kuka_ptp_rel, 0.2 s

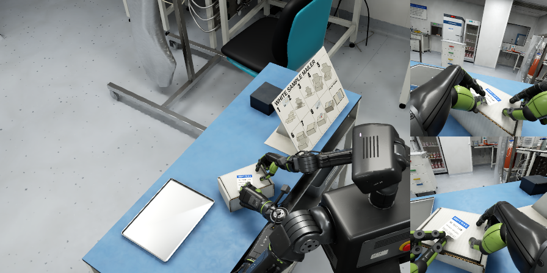R joints 62 8 -87 89 16 -48 108, 498 182 93, 5 64 -77, 99 6 11, 17, tips 16 24 124, 15 69 125, 7 43 74, -10 40 66, -21 39 59. L joints -4 40 -37 127 -48 -73 131, 449 246 107, 84 -17 -52, -40 -83 -39, 0, tips 12 -38 125, 20 -48 125, 7 -44 64, -10 -41 57, -21 -41 52. Torso joints 455. Base. Camera -613 558 1593, 67 -11 -73, -27 -96 -11

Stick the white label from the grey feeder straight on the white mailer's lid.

R: PTP_REL {A1 0.03, A2 -0.05, A3 -0.02, A4 -0.17, A5 0.12, A6 0.11, A7 -0.06}
R: GRIP(24.9)
L: PTP_REL {A1 0.06, A2 -0.12, A3 -0.02, A4 -0.58, A5 -0.10, A6 0.34, A7 0.31}
L: SET_thumb({thumb_x 1.6, thumb_y -1.7, thumb_z -1.0})
L: SET_ring({ring_x -0.9, ring_y -0.8, ring_z -0.7})
